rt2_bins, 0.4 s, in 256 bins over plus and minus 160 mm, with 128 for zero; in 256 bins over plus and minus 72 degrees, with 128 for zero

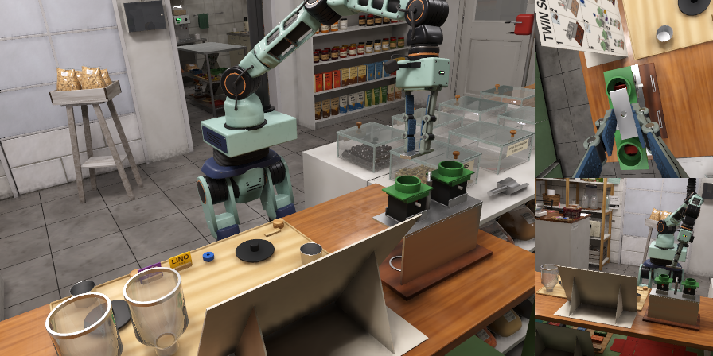R 665 104 315, 17 -19 -97, -99 -5 -16, 27. Base. Camera 1256 -618 647, -80 45 -41, 52 85 -8

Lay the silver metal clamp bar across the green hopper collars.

0 138 149 105 128 127 129 255 128 128 128
